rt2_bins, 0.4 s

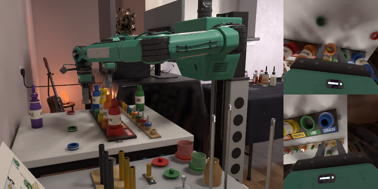R 534 -164 149, 0 0 -100, 1 -100 0, 37. L 684 19 116, 0 0 -100, 0 -100 0, 38. Base. Camera 824 1175 368, -33 -92 -20, -94 34 -1

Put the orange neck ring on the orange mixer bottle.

0 84 126 83 128 128 128 169 94 171 168 128 128 128 189 128 128 128
